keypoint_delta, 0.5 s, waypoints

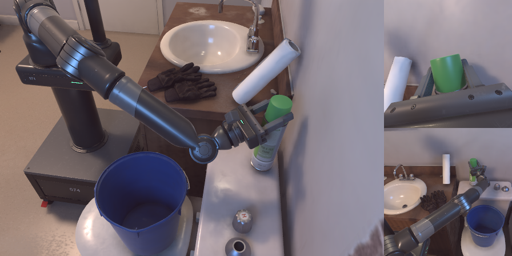R 229 495 580, 89 -34 30, 33 2 -95, 57. Camera 1023, 0 70 72, 100 0 0

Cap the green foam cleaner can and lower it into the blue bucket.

R457497505500498495497497503
